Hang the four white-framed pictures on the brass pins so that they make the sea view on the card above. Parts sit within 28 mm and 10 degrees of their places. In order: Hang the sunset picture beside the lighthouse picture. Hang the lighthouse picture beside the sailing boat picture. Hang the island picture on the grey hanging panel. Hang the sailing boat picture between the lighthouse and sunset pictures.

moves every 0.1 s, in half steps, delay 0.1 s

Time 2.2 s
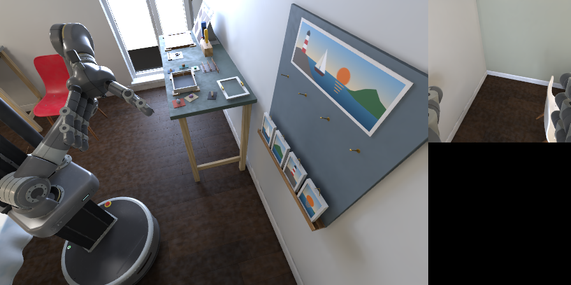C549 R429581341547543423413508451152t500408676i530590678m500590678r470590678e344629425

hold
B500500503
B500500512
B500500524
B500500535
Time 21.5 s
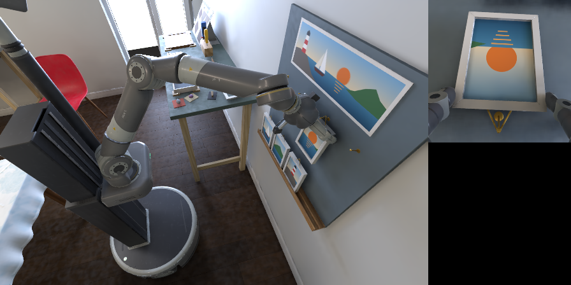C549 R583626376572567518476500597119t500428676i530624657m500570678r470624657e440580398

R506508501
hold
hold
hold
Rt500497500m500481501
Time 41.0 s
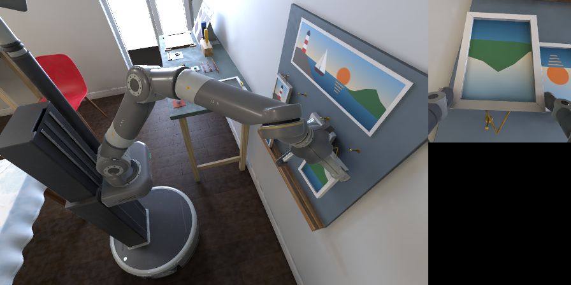C549 R578623341568572517476500597119t500426675i530624657m500568679r470624657e446580378

hold
hold
R514498503
R528496504
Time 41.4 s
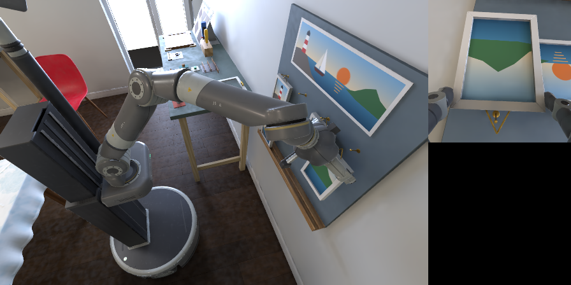C549 R579622339568571517476500597119t500426675i530624657m500568679r470624657e447581377

R534498506
R530498505
R524498503
R521502505
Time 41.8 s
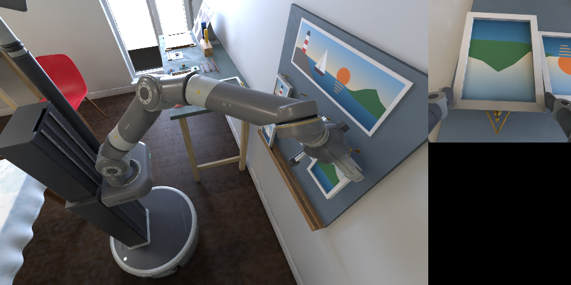C549 R586622340568572517476500597119t500426675i530624657m500568679r470624657e453585375

R518508504
R512512503
R506516501
R502516502
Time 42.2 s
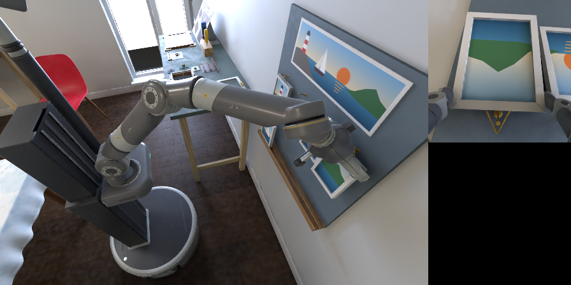C549 R589624341568571517476500597119t500426675i530624657m500568679r470624657e455587375

R500510502
hold
hold
R500500500t500500501m500489501
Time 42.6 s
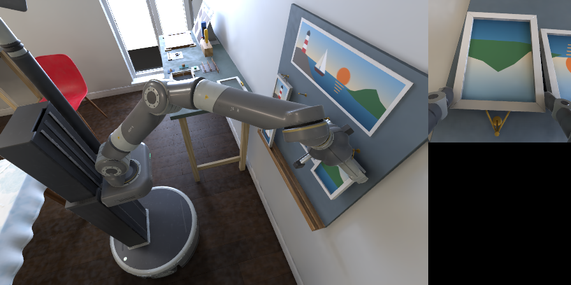C549 R589626341568571517476500597119t500426675i530624657m500568679r470624657e455587375

Rt500499500m500499500
Rt500499500m500502500
Rt500499500m500503500
Rt500497500m500504500
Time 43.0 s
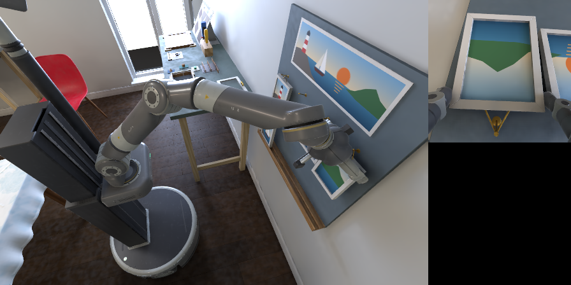C549 R589626341568571517476500597123t500424675i530624657m500570679r470624657e455588375

Rt500495500m500506500
Rt500497501
hold
Rt500501501
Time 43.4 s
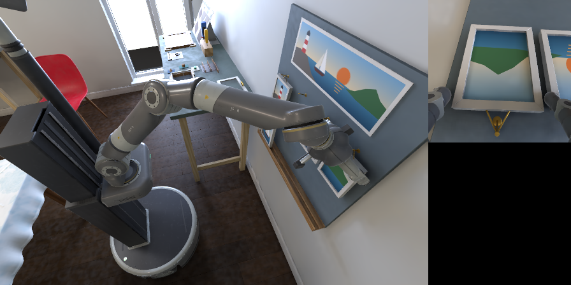C549 R589626341568571517476500597133t500419675i530624657m500576679r470624657e455588375

Rm500501499
hold
hold
R500502500
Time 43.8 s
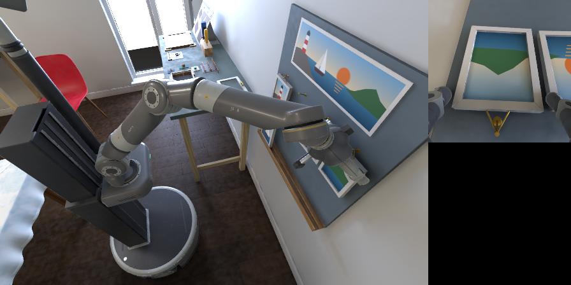C549 R589626341568571517476500597133t500420676i530624657m500577678r470624657e455588375

hold
R500500500
hold
hold
R480500496t500501500m500499500
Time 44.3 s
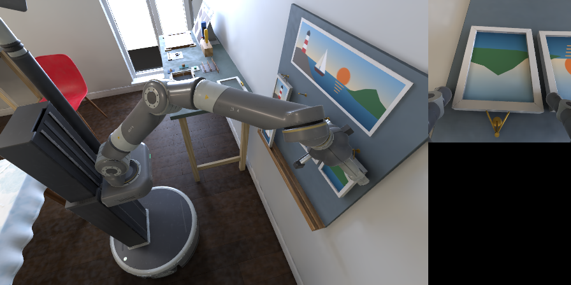C549 R589626341568571517476500597133t500420676i530624657m500577678r470624657e455588375

R457500490500500498500
R436498494501500496500
R425506506501500496500
R434522538500500498500
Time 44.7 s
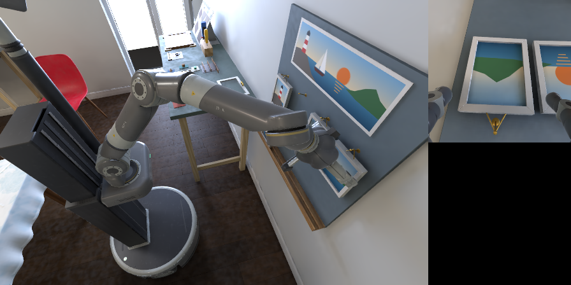C549 R577627340570569517476500597132t500421676i530624657m500576678r470624657e444578380

R450532569500500498500
R464540586500500498500e447476545
R472540590500500498500
R475540591500500498500
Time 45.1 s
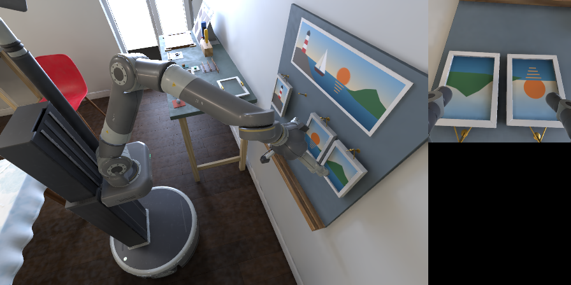C549 R568635358572567518476500597131t500421676i530624657m500576678r470624657e431572389

R477540591500500498500
R475542593500500498500
R475540593500500498500
R475540591500500498500
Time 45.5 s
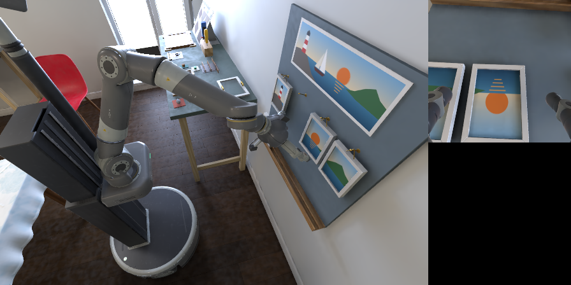C549 R562644378574565518476500597131t500421676i530624657m500576678r470624657e421569394

R475540591500500498500
R475540591501498496500
R475540591503498497500
R475540591503500497500
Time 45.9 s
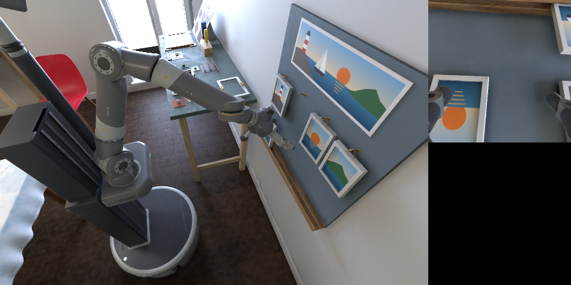C549 R557653398575563519476500597131t500421676i530624657m500576678r470624657e416568397

R477540593e486504526
R475540593500500498500e489506530
R475542591501500496500e490510535
R476540589e489516551
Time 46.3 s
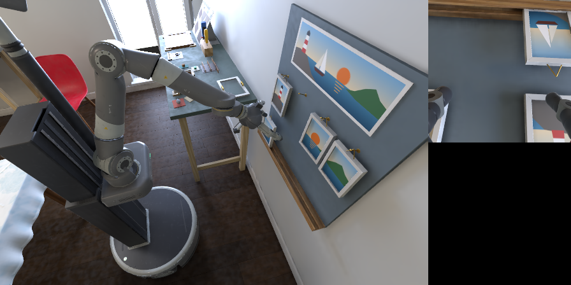C549 R551662418577561519476500597131t500421676i530624657m500576678r470624657e413569404

R476540587501498496500e484526570
R479532577e481530574
R484526564501500496500e481530567
R487522550e484528554
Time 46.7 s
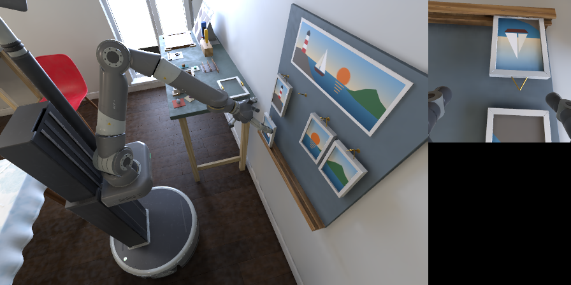C549 R547669435578559519476500597131t500421676i530624657m500576678r470624657e409575418

R489518539
R495508523
hold
R500500500
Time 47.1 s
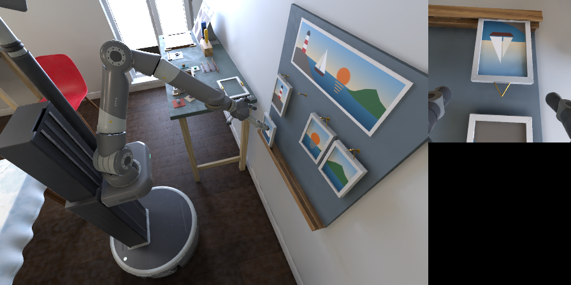C549 R545671441578559519476500597131t500421676i530624657m500576678r470624657e408578423

hold
R502502500
R515512505
R530526511
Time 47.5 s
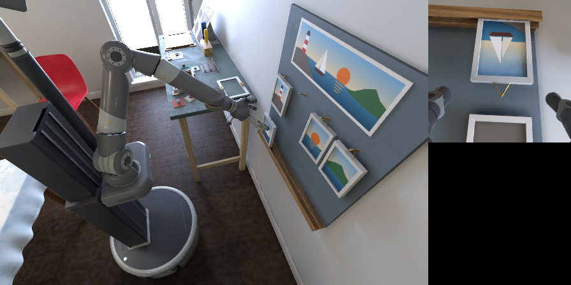C549 R546672441578559520476500597131t500421676i530624657m500576678r470624657e409579424

R542536514
R544538514
R538534513
R529528509
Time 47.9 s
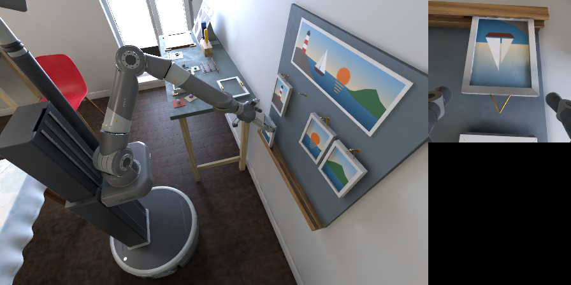C549 R556681444578559519476500597131t500421676i530624657m500576678r470624657e418587430

R521524507
R518518504
R510510502
hold
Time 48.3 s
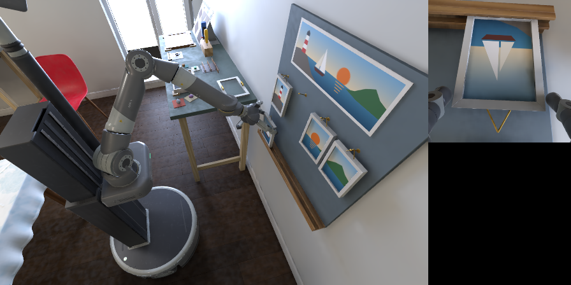C549 R559685446578559519476500597131t500421676i530624657m500576678r470624657e422591433

hold
hold
Rt500504500m500491501
Rm500486502
Rm500487501
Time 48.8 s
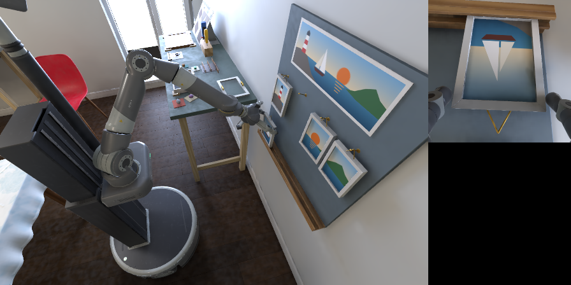C549 R559685445578559520476500597125t500423676i530624657m500572678r470624657e422591433

Rt500502500m500486501
Rt500504500m500484501
Rt500507500m500482501
Rt500510501m500482501
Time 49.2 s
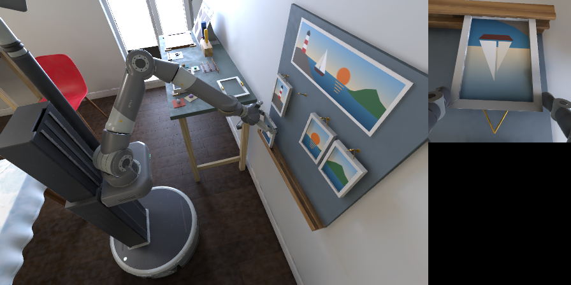C549 R559685446578559520476500597120t500422675i530624657m500565679r470624657e422591433

Rt500514501
Rt500517502
R500500500t500520503m500482501
hold
hold
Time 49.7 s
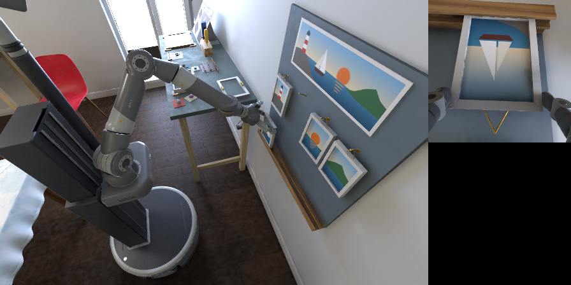C549 R559685445578559520476500597119t500424675i530624657m500567679r470624657e422591433

R500482500
R496464499
R479452493500500502500
R461452489499500504500
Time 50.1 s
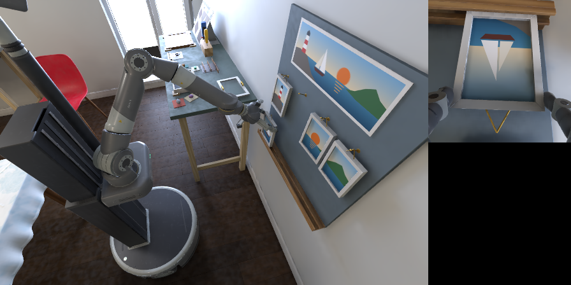C549 R558680445578559519476500597119t500426676i530624657m500568679r470624657e420585427

R464458488499500504500e472454453
R472470488499500504500e483462455
R478476487499500504500e496460438
R480476481499500504500e507458415
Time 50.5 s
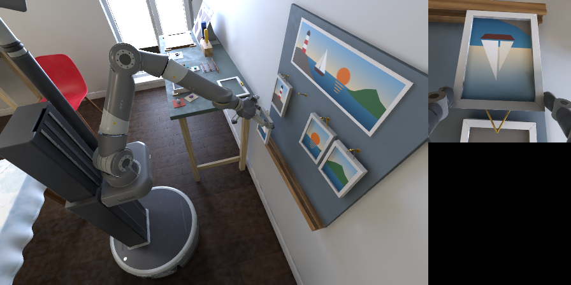C549 R551672443577561519476500597119t500426676i530624657m500569679r470624657e416575416

R485476484499500504500e515462405
R494480488e521472415
R500482490e521482427
R502482490
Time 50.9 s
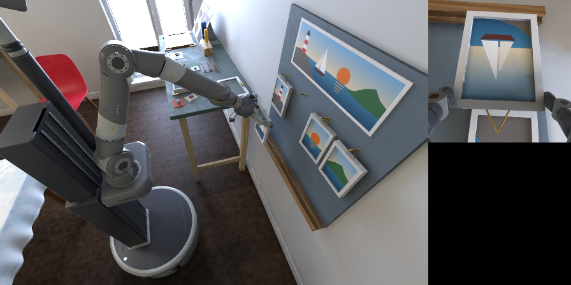C549 R549667440576563518476501597119t500426676i530624657m500569679r470624657e419569398

R502482490
R502484492502500502500
R503484488
R503484486500500502500
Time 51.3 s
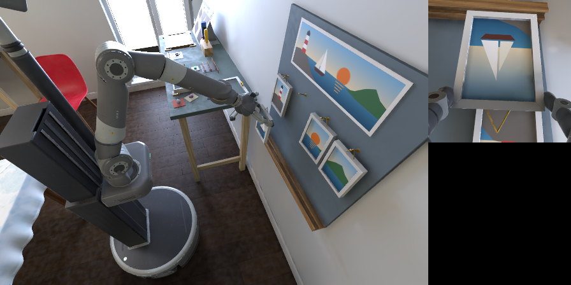C549 R550663437575563519476500597119t500426676i530624657m500569679r470624657e420567390

R502484490
R502484490500500502500
R503482486e498496483
R509466477500500502500e496494474
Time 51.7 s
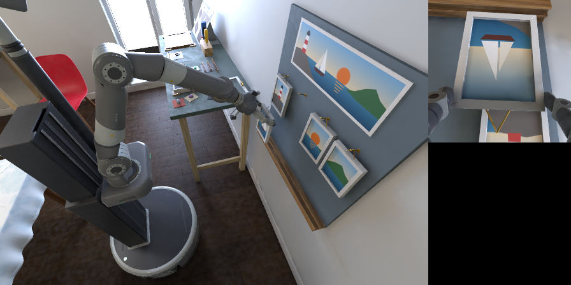C549 R550660435574564518476500597119t500426676i530624657m500569679r470624657e420566386

R514448466499500504500e494492464
R518438457499500506500e492492461
R518430455499498506500e492494463
R519424451499498506500
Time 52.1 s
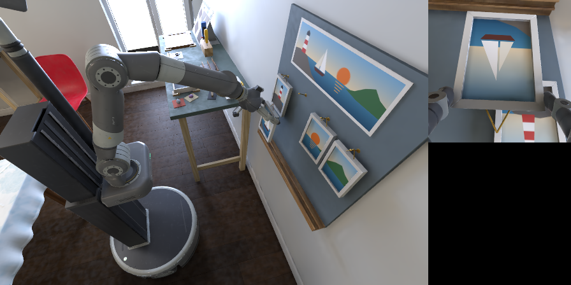C549 R554648427572567517477500597119t500426676i530624657m500569679r470624657e419565378

R522418446499500506500
R522420446499500506500
R521430453499500506500
R517440459499500504500
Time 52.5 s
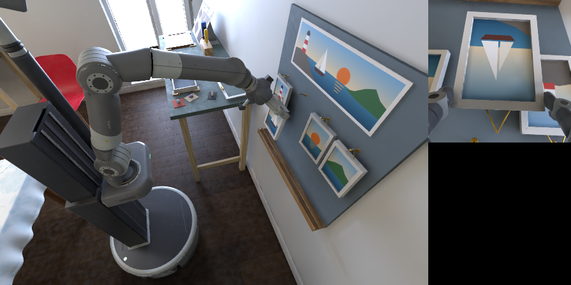C549 R558631415569570517476500597119t500426676i530624657m500569679r470624657e418564372

R513454470500500502500
R509470479500500502500
R504486491
hold
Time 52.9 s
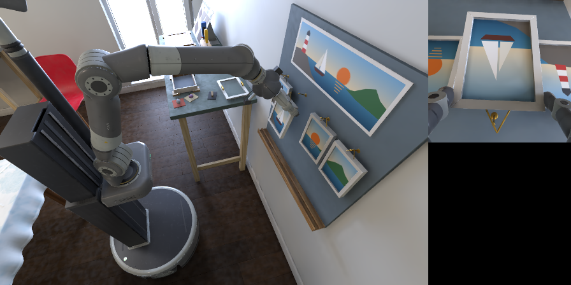C549 R561622410568572517476500597119t500426676i530624657m500569679r470624657e419565371

R500498500
hold
hold
R502500500
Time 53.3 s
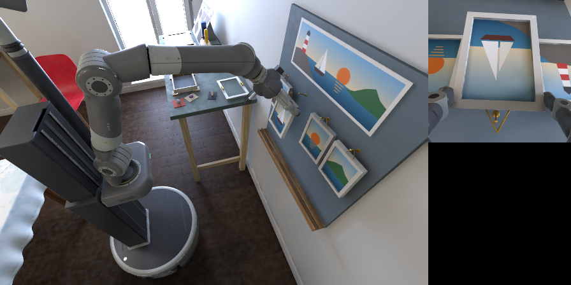C549 R561622410568571517476500597119t500426676i530624657m500569679r470624657e419565371

R512496503
R526494504
R532496505
R530498505
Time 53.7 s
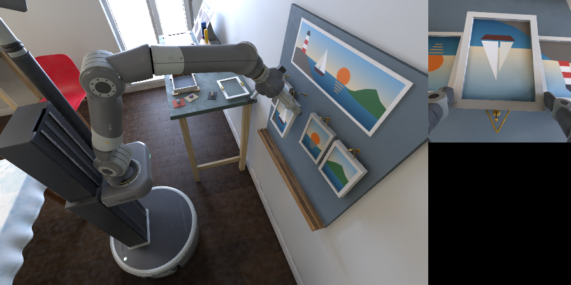C549 R565621410568572517476500597119t500426676i530624657m500569679r470624657e424566371

R524500503
R522502503
R518508504
R509512504
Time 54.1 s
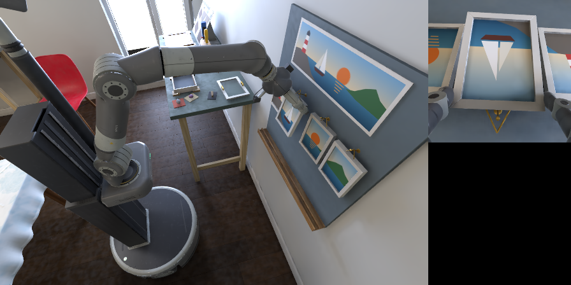C549 R570622411568572517476500597119t500426676i530624657m500569679r470624657e429569372

R504514501
R500516498
R500512498
hold
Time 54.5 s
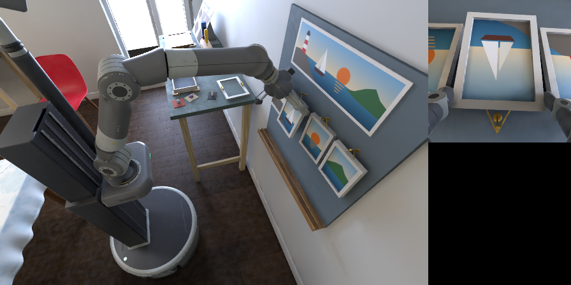C549 R571626411568572517476500597119t500426676i530624657m500569679r470624657e430569372

hold
Rt500499500m500484501
R500500500m500494501
Rm500501500
